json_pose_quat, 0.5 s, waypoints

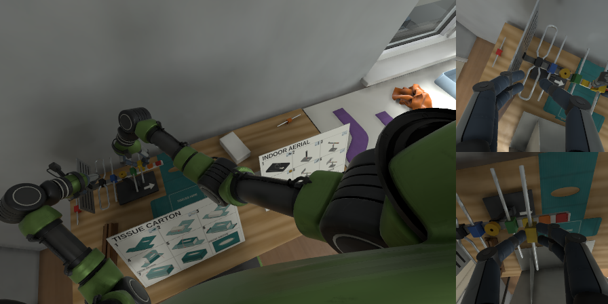R 578 169 967, -7 0 -100, -3 -100 0, 14, tips 0 -16 145, 12 14 146, -12 15 146. L 517 339 1023, 40 12 -91, 33 -94 2, 24, tips 0 21 145, 12 -20 146, -12 -21 147. Base. Camera 97 -21 1708, 47 -18 -87, -36 -93 0
{"right": {"position": [0.578, 0.169, 0.967], "rotation": [0.001, -0.999, 0.015, 0.035], "gripper": 0.014, "thumb": [0.000, -0.016, 0.145], "index": [0.012, 0.014, 0.146], "middle": [-0.012, 0.015, 0.146]}, "left": {"position": [0.517, 0.339, 1.023], "rotation": [0.025, -0.962, -0.168, -0.213], "gripper": 0.024, "thumb": [0.000, 0.021, 0.145], "index": [0.012, -0.020, 0.146], "middle": [-0.012, -0.021, 0.147]}, "base": [0.000, 0.000, 0.000]}

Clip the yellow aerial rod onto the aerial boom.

{"right": {"position": [0.582, 0.178, 0.956], "rotation": [0.002, -1.000, 0.007, 0.026], "gripper": 0.000, "thumb": [0.000, -0.009, 0.142], "index": [0.012, 0.007, 0.143], "middle": [-0.012, 0.009, 0.144]}, "left": {"position": [0.517, 0.338, 1.023], "rotation": [0.026, -0.962, -0.168, -0.213], "thumb": [0.000, 0.020, 0.146]}}
